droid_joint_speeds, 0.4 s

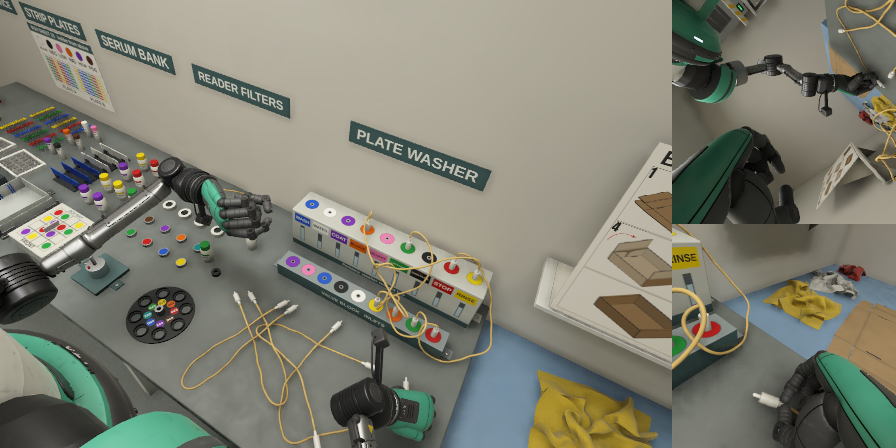R joints -5 50 -26 117 -3 -78 124, 414 -326 -3, 38 14 -91, 31 -95 -2, 0, tips 16 38 106, 19 52 108, 7 45 63, -11 43 56, -22 42 51. L joints 23 24 -17 98 119 -73 -163, 463 16 279, 54 -84 10, 84 54 0, 6, tips 17 -32 106, 18 -62 108, 6 -44 74, -10 -40 66, -21 -39 59. Torso joints 352. Base. Camera 77 -306 754, 63 32 -70, 51 -86 7

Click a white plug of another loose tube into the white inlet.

[0.00, 0.00, 0.00, 0.00, 0.00, 0.00, 0.00, 0.92, 0.000, -0.038, 0.012, -0.006, 0.044, 0.009, 0.000, -0.002, 0.017, 0.000, -0.006, 0.021, 0.001, -0.008, 0.013, 0.00, 0.00, 0.00, 0.00, 0.00, 0.00, 0.00, 0.94, 0.000, 0.000, 0.000, 0.000, 0.000, 0.000, 0.000, 0.000, 0.000, 0.000, 0.000, 0.000, 0.000, 0.000, 0.000, 0.000, 0.000, 0.000, 0.000]
